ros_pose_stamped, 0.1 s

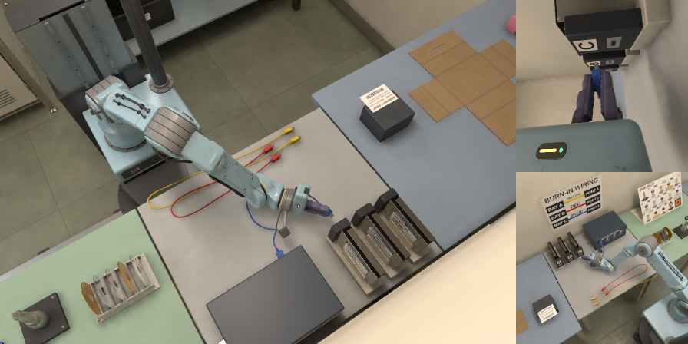R 685 343 935, 79 62 -5, 5 -14 -99, 11. Base. Camera 944 3 1981, -40 22 -89, 54 84 -3
pose: {position: {x: 0.6845, y: 0.3429, z: 0.9346}, orientation: {x: -0.670, y: 0.271, z: -0.345, w: 0.599}}
gripper: {position: 0.0107}
base: {forward: 0.0000, left: 0.0000, turn_left: 0.000}

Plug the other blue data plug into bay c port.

pose: {position: {x: 0.6858, y: 0.3425, z: 0.9259}, orientation: {x: -0.641, y: 0.333, z: -0.332, w: 0.606}}
gripper: {position: 0.0000}
